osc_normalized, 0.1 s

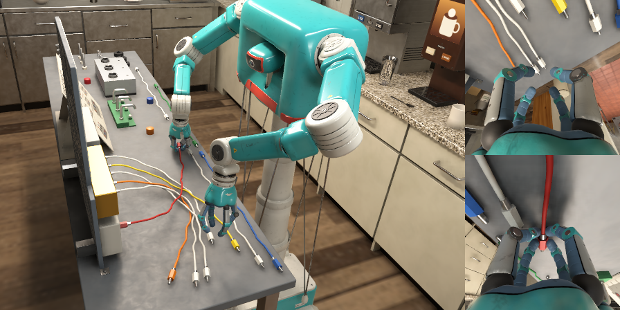R 312 -253 15, -4 -23 -97, 57 -80 17, 18, tips 0 -13 123, 15 0 123, 0 18 124, -17 0 124. L 400 360 131, 16 18 -97, -99 -2 -17, 37, tips 0 25 123, 25 0 123, 0 -25 123, -25 0 123. Base. Camera 742 1141 881, -37 -77 -52, -92 39 6

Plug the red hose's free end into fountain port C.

[0.000, 0.000, 0.000, 0.000, 0.000, 0.000, 0.75, 0.000, 0.006, -0.005, 0.026, 0.000, -0.005, 0.000, 0.000, 0.000, 0.000, 0.000, 0.000, 0.000, 0.000, 0.000, 0.000, 0.000, 0.000, 0.40, 0.000, 0.000, 0.000, 0.000, 0.000, 0.000, 0.000, 0.000, 0.000, 0.000, 0.000, 0.000, 0.000, 0.000, 0.000]
